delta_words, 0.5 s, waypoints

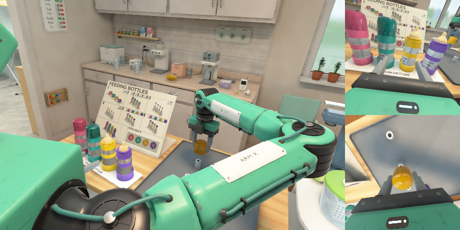R 145 458 706, 1 100 1, 81 0 -59, 55. L -294 510 649, 55 10 83, 83 1 -55, 77. Base. Camera 585, 3 42 91, 100 -6 0

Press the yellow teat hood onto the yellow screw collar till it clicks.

R left 190 up 47 near 5 ccw 1 close 10 L left 1 B500500500
